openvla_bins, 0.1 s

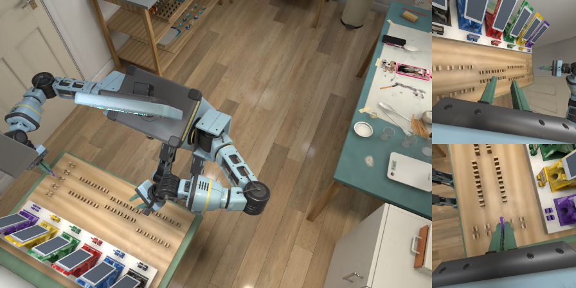R -764 124 1442, 34 70 63, -43 71 -55, 4. L -312 229 1231, -71 37 59, -57 -80 -18, 30. Base. Camera 1417, -1 -51 -86

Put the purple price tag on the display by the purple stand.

121 143 120 121 125 130 0 128 128 128 128 128 128 71 128 128 128
